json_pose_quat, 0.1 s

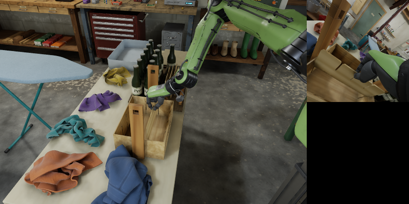R 410 -467 178, 7 -16 -98, 92 -38 13, 0, tips 15 42 124, 17 54 125, 6 45 63, -10 43 56. Base. Camera 516 248 773, -11 -78 -61, -99 14 1
{"arm": {"position": [0.410, -0.467, 0.178], "rotation": [0.087, 0.830, 0.551, -0.013], "gripper": 0.000, "thumb": [0.015, 0.042, 0.124], "index": [0.017, 0.054, 0.125], "middle": [0.006, 0.045, 0.063], "ring": [-0.010, 0.043, 0.056]}, "base": [0.000, 0.000, 0.000]}

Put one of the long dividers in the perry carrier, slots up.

{"arm": {"position": [0.410, -0.467, 0.177], "rotation": [0.087, 0.830, 0.551, -0.012], "thumb": [0.020, 0.067, 0.112], "index": [0.021, 0.029, 0.112], "middle": [0.006, 0.045, 0.062]}}
